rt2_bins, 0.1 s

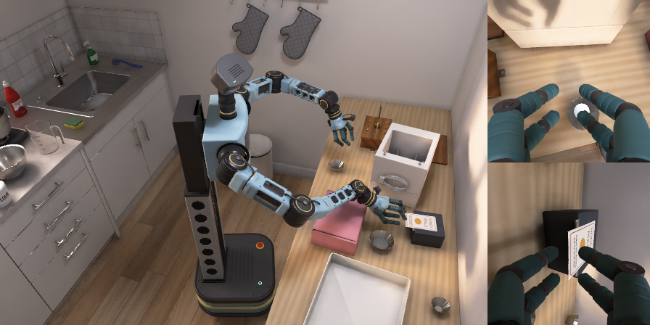R 723 -201 88, 84 -20 -50, 49 -12 86, 22, tips 19 -19 132, 19 19 131, -19 19 131, -19 -19 131. L 572 204 165, 42 -25 -87, -53 -85 -2, 22, tips 18 19 132, 19 -19 131, -19 -19 131, -19 19 131. Base. Camera 209 -1249 1306, -7 76 -65, 100 3 -7

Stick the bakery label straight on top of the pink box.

0 134 127 127 128 128 128 205 128 128 128 128 128 128 128 128 128 128 128 128 128 128 128 128 128 128 204 128 128 128 128 128 128 128 128 128 128 128 128 128 128 128
